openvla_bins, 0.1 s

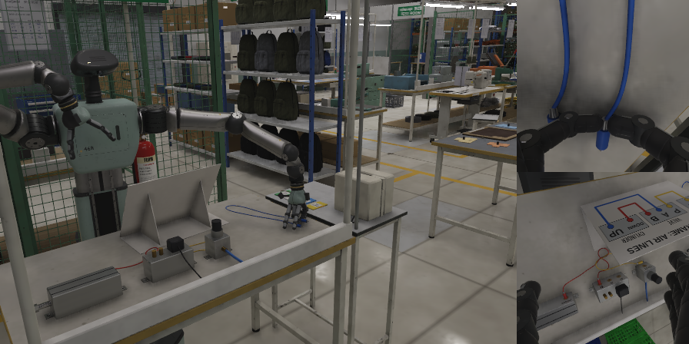R -595 -95 1504, 32 84 44, 81 -48 34, 126, tips 0 -75 145, 23 74 147, 0 74 147, -23 74 147. L 184 218 1841, 10 98 16, 56 -19 80, 3, tips 0 13 127, 23 -96 135, 0 -8 128, -23 -95 136. Base. Camera 754, -2 -96 -29

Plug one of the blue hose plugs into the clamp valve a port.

128 128 128 128 128 128 255 128 128 128 128 128 128 128 128 128 128 128 128 124 119 124 127 129 130 0 128 130 129 128 131 129 128 125 130 128 129 129 128 128 128
